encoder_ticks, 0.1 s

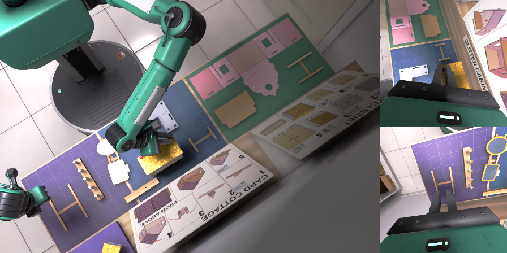R joints 108 52 -102 101 -79 90 48, 584 -293 196, -1 0 -100, 0 100 0, 15. L joints 115 18 -119 97 -94 98 -40, 625 167 186, 24 59 -77, 93 -37 1, 10. Torso joints 565. Base. Camera 821 137 1288, -17 10 -98, 53 85 0
3279,2642,885,3202,1154,3073,2592,15,3357,2257,691,3150,978,3160,1590,10,565,0,0,2048

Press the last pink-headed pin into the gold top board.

3279,2642,885,3201,1155,3073,2591,15,3346,2255,687,3150,971,3153,1597,0,565,0,0,2048
